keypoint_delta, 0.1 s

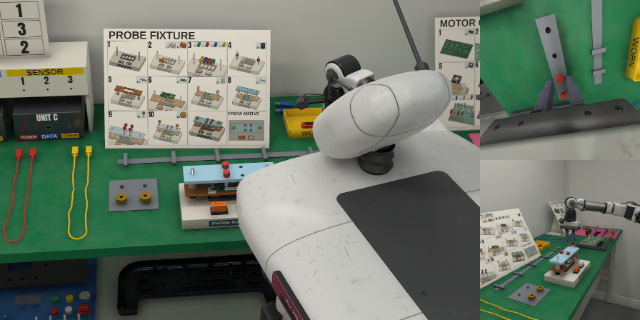R 260 1131 1569, 0 100 0, -12 0 99, 26. Camera 1205, 2 60 80, 100 -3 0

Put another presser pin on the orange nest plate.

R499506499501499501501499501
